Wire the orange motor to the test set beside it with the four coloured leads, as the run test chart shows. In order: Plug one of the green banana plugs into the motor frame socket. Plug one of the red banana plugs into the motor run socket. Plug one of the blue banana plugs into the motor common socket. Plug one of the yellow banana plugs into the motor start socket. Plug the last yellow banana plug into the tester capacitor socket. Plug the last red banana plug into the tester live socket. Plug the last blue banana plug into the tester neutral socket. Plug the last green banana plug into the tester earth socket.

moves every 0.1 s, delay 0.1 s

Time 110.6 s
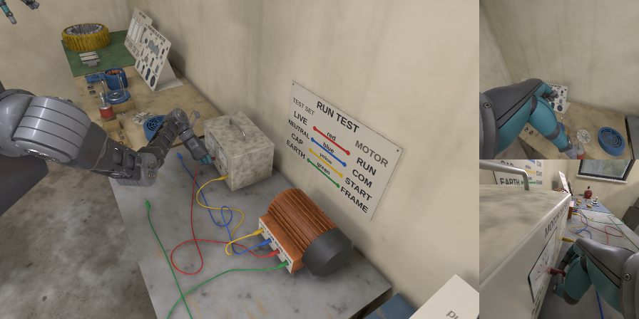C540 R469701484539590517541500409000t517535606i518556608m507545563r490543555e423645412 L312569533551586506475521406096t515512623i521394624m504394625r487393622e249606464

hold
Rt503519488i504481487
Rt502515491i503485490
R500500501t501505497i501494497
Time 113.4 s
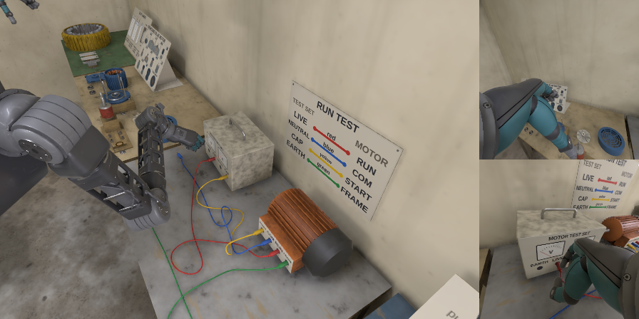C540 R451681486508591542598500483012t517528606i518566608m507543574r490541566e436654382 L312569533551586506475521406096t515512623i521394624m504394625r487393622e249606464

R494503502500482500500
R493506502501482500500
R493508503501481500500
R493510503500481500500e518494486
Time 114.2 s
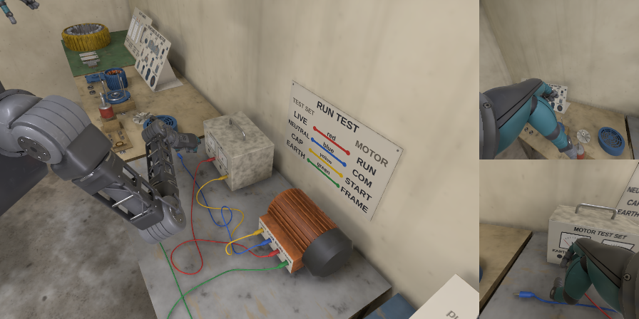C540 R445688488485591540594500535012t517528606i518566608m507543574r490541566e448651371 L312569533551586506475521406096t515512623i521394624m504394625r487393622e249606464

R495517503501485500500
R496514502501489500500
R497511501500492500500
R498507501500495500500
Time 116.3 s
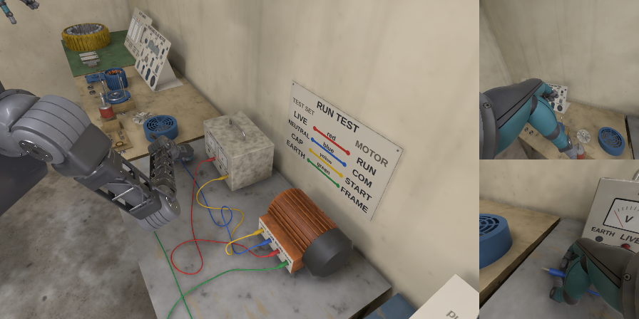C540 R434711501475590536583501555012t518528606i518566608m507543574r490541566e443652381 L312569533551586506475521406096t515512623i521394624m504394625r487393622e249606464

Rt500505500i501495500
hold
Ri500495500
Ri500495500
hold
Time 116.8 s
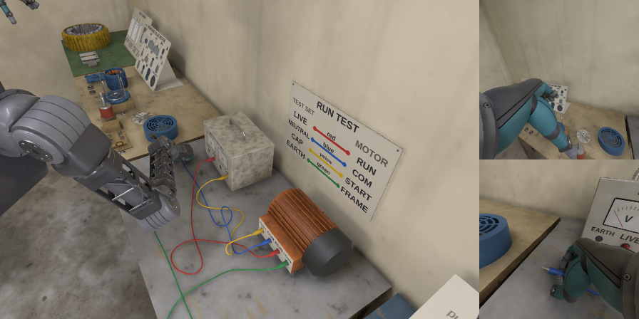C540 R434711501475590536583501555004t518533606i518561607m507543574r490541566e443652381 L312569533551586506475521406096t515512623i521394624m504394625r487393622e249606464

Rt500502500i501495500
Rt500500499i500499499
Rt500504498i501496498m500500498r500500498
Rt500508496i501492495m500500497r500500497
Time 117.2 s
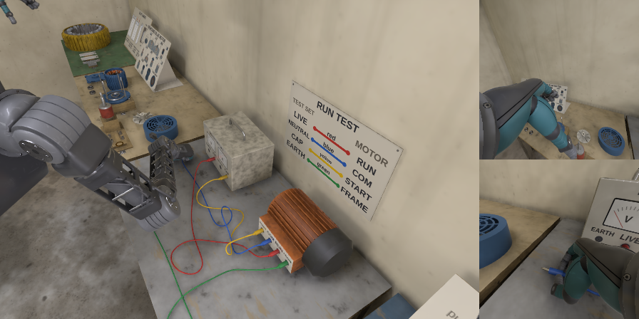C540 R434711501476590536583501555003t518533606i519558608m507543574r490541566e443652381 L312569533551586506475521406096t515512623i521394624m504394625r487393622e249606464

Rt500506497i501495497m500500497
R500498500t500504499i500496499m500500497r500500497
R500494500m500500497r500500497
R500489500i501496499m500500497
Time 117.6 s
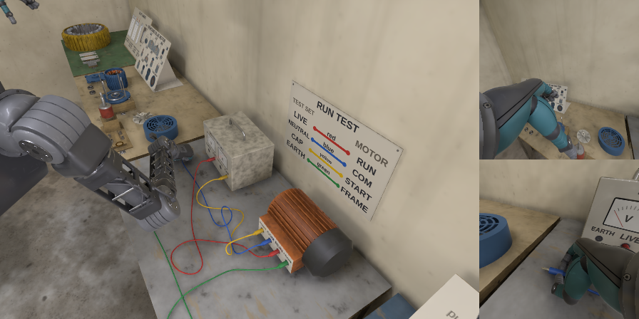C540 R434711501475590536583501555001t518534606i518557607m507543570r490541562e444652381 L312569533551586506475521406096t515512623i521394624m504394625r487393622e249606464

R500484500m500500497r500500497
R500485500
Rm500500497r500501497
hold
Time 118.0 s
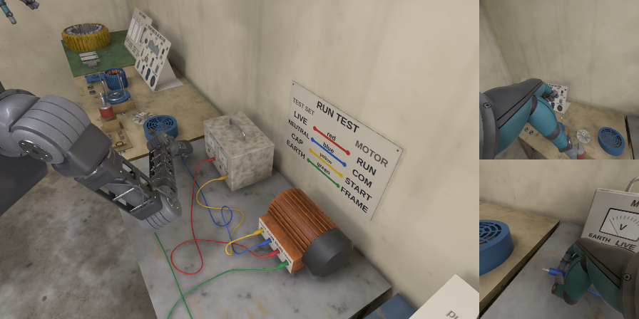C540 R434706501475590536583500555001t518534606i519557608m507543567r490541559e445652381 L312569533551586506475521406096t515512623i521394624m504394625r487393622e249606464

hold
Rm500501498r500501499
R500498500
R501492497500503500500
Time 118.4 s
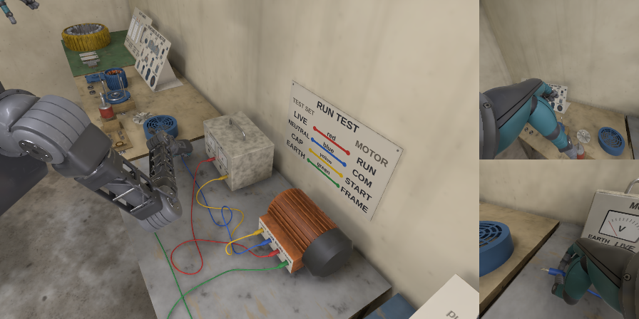C540 R434705501475590536583501555002t518534606i519557608m507544564r490542556e445652381 L312569533551586506475521406096t515512623i521394624m504394625r487393622e249606464

R503485493500508500500
R505479489500514500500
R507477485500518499500
R507480484500519499500t501505498i500495497m500501500r500501500
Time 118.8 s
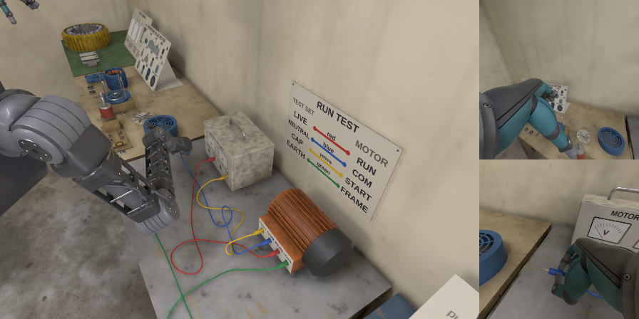C540 R436699498481590539590500543002t518534606i519557608m507544563r490542556e443653379 L312569533551586506475521406096t515512623i521394624m504394625r487393622e249606464

R507484484500520500500t502506497i501494496e488505496
R507488484500520500500t501507496i501493496e488505498
R507491485501520500500t501508496i501492496e486505499
R507496484500520500500t501509496i502491496e485505500
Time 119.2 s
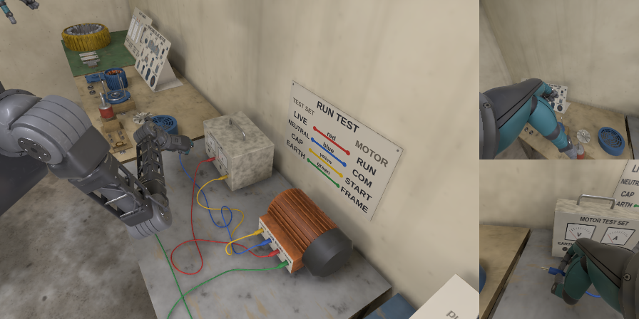C540 R439692491493590543599500517002t518535606i519557607m507545563r490543556e438655377 L312569533551586506475521406096t515512623i521394624m504394625r487393622e249606464

R507497484500520500500i502491495
R507498485500520499500t501511495i502490495
R507499485500520499500t501509496i501491496
R507501484500520500500t501510495i501490495e490501504
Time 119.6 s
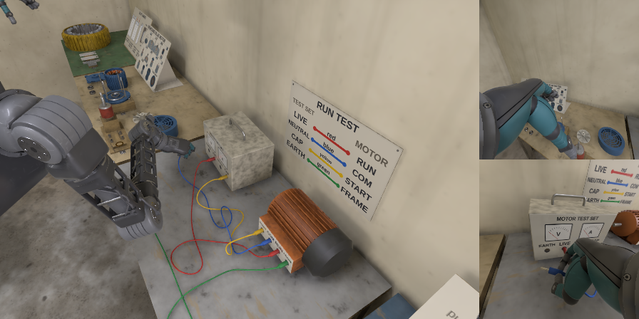C540 R443691485506590544599500489002t518535606i519557607m507545563r490543556e432657377 L312569533551586506475521406096t515512623i521394624m504394625r487393622e249606464

R508501484500520500500t501507497i501493497m500500499e500499506
R508501485500519500500t501505498i501496498r500500499e500499507
R508502485500519500500i501495498e493501506
R507503484500520500500e488502505
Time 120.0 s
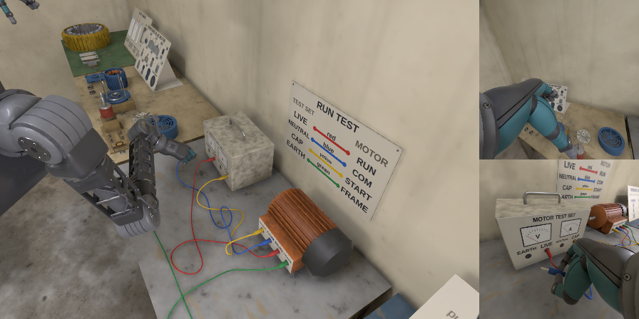C540 R446691478517589541592500462002t518534606i519557608m507545562r490543556e430657379 L312569533551586506475521406096t515512623i521394624m504394625r487393622e249606464

R508503483500520500500
R509503484500520500500
R509504484500520500500
R509505485500520499500
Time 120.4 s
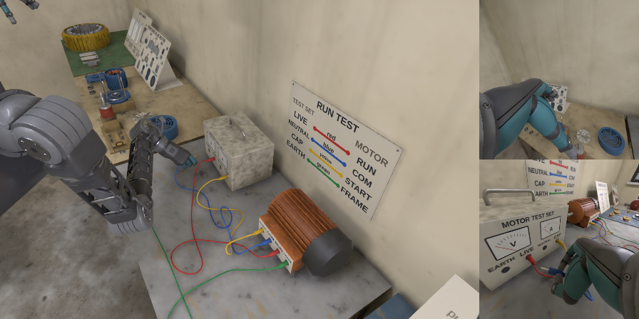C540 R450692471528589535578500437002t519534606i519557608m507545562r490543555e425658381 L312569533551586506475521406096t515512623i521394624m504394625r487393622e249606464

R511506486500520500500e486500508
R515508488500519500500
R518509491500519500500
R522511496500518499500
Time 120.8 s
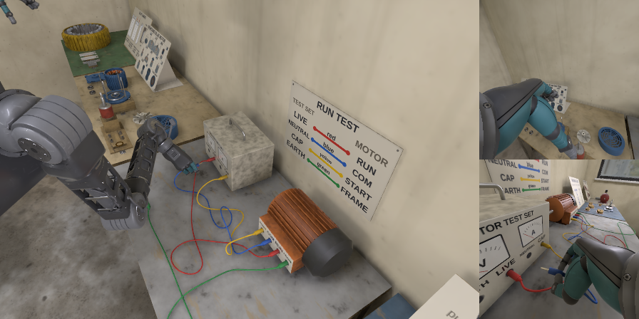C540 R455695465537589526558500418002t519534606i519557608m507545562r490543555e420658384 L312569533551586506475521406096t515512623i521394624m504394625r487393622e249606464

R524511502500516500500
R523511505500511500500
R520509506500507500500i501494497
R512506504500504500500t500505498i501495497
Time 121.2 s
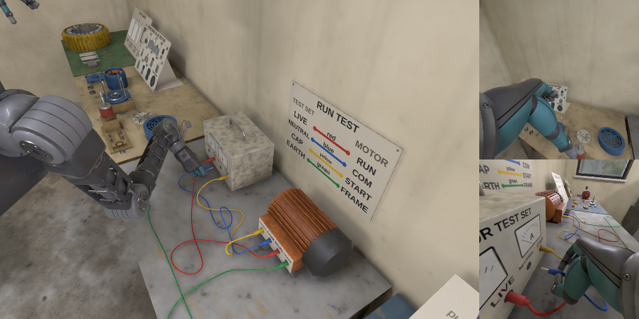C540 R465700466542589518541499409002t519534606i519557608m507545562r490543555e420656391 L312569533551586506475521406096t515512623i521394624m504394625r487393622e249606464

hold
hold
hold
R503499501499497502500
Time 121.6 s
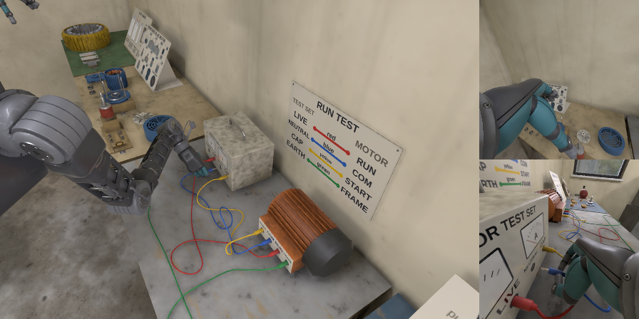C540 R467701466542589517538499408002t518534606i519557608m507545562r490543555e421655394 L312569533551586506475521406096t515512623i521394624m504394625r487393622e249606464

R506499503499496504500
R509499504499497503500
R509500505
R507500504
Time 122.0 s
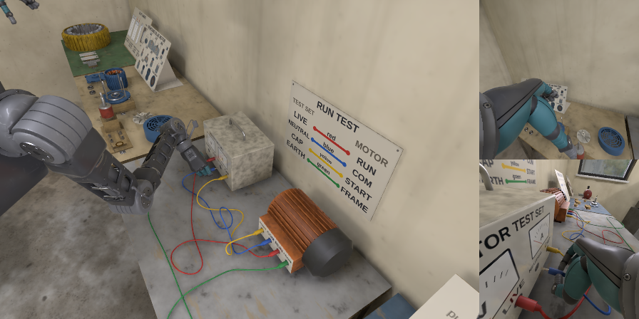C540 R470701468538591517542500409002t518534606i519557608m507545562r490543555e423654395 L312569533551586506475521406096t515512623i521394624m504394625r487393622e249606464

R506500503
hold
R502500501
hold
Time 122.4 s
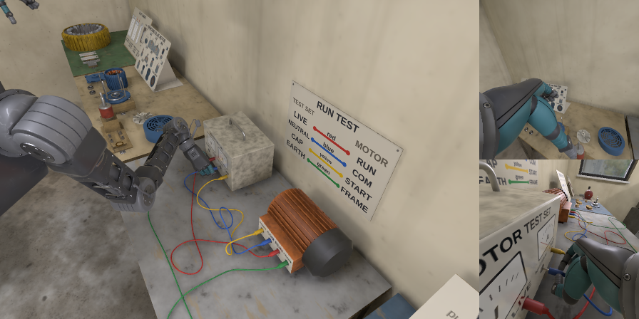C540 R471701468538591517542500409002t518534606i519557608m507545562r490543555e424654396 L312569533551586506475521406096t515512623i521394624m504394625r487393622e249606464

hold
R502500502t501506497i501494497m500500501r500500501
R505499503t501510495i502491495
R507499504501500499500t501511495
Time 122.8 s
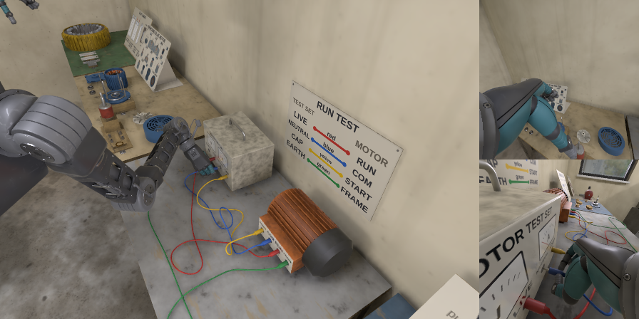C540 R472701469538591517542500409002t518534606i519557608m507545563r490543556e424653397 L312569533551586506475521406096t515512623i521394624m504394625r487393622e249606464

R508499504t501512494i502489493
R509498506500500500500t502514493i502486492
R508498507t503516492i502484490
R508497507500500501500t503518490i503483489
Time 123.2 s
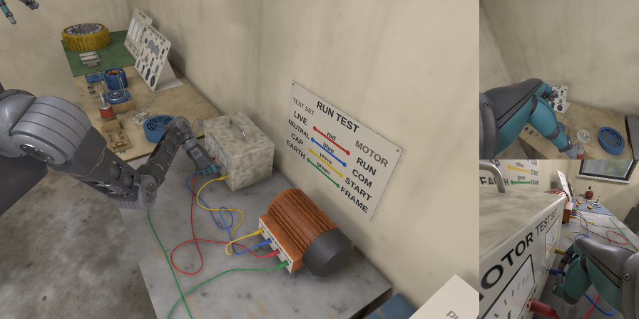C540 R474701470538591517542500409001t517535606i518557608m507545563r490543556e425653398 L312569533551586506475521406096t515512623i521394624m504394625r487393622e249606464

R509497506500501501500t504519489i504481487
R510497506501500500500t504521487i505479485
R510497506501499498500
hold
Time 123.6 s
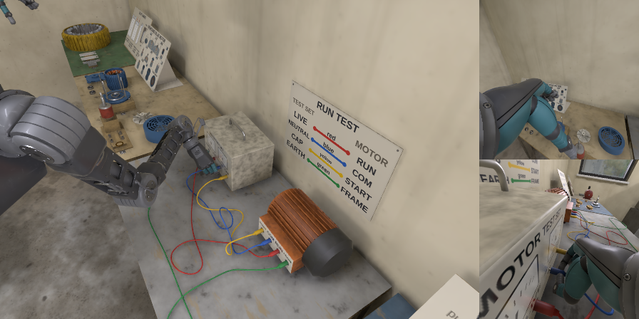C540 R475701471538591517542500409000t516536606i518557608m507545563r490543556e426652399 L312569533551586506475521406096t515512623i521394624m504394625r487393622e249606464

hold
hold
R502498502
R499499500500499500500
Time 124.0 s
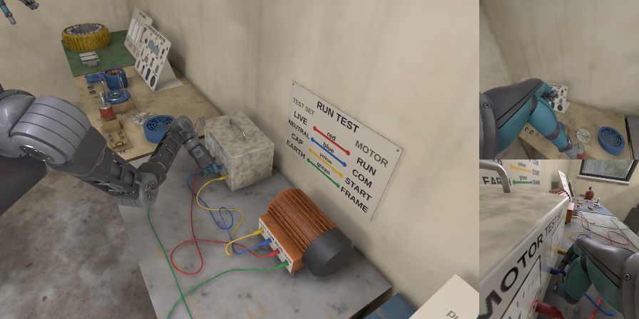C540 R475701471538591517542499409000t516536606i518557608m507545563r490543556e426652399 L312569533551586506475521406096t515512623i521394624m504394625r487393622e249606464

R497500499
R497500499
hold
hold
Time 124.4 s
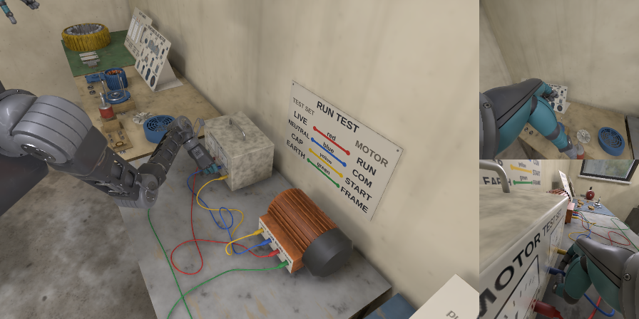C540 R475701470538591517542499409000t517536606i518557608m507545563r490543556e425652398 L312569533551586506475521406096t515512623i521394624m504394625r487393622e249606464

R499500500t502511494i502489493
R501500500t499500500i500499500
R501499500t500498500i500502500
Rt500496501i499504500
R500498500t500493500i499509499m500499503r500499502
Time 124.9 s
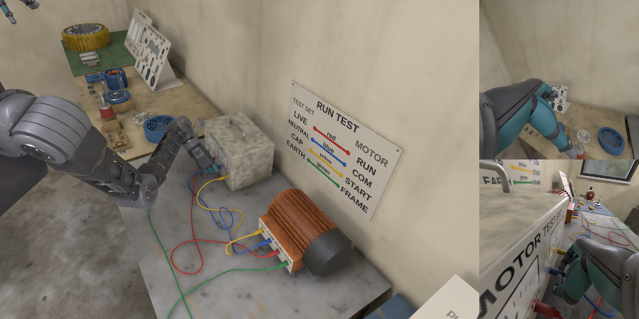C540 R475701470538591517543499409003t517534607i518558609m507545563r490543556e425652398 L312569533551586506475521406096t515512623i521394624m504394625r487393622e249606464

R498495499t500492500i499509499m500498507r500498506
R495490497500499500500t500497499i499505499m500498507r500497507
R491485495500497500500m499500506r500498506
R485477489500494500500i500499500m499500504r500499504e501507480
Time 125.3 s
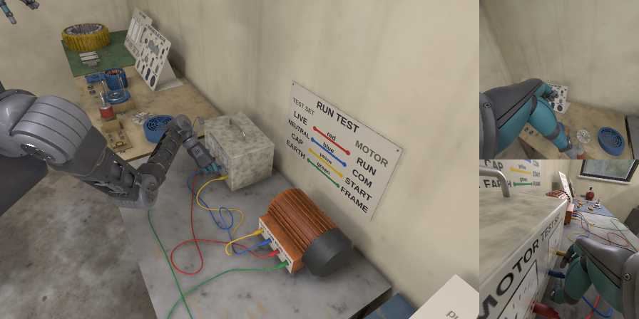C540 R474699470538591518543500410014t517526606i517567608m507543569r490541561e425653397 L312569533551586506475521406096t515512623i521394624m504394625r487393622e249606464

R479471483500490500500m500500503
R475472477499486500500m500500502
R474478475499482500500r500500501
R476485474499481500500
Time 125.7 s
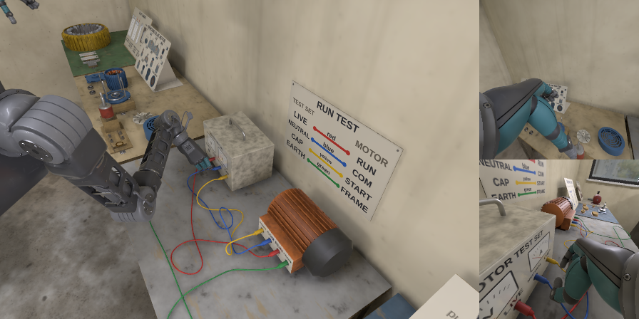C540 R466688464535591523554500416012t517528606i517566608m506543573r490540565e425656386 L312569533551586506475521406096t515512623i521394624m504394625r487393622e249606464

R478490475500480500500
R479493476500480500500
R478495476500480500500
R478496477500481500500e494499456
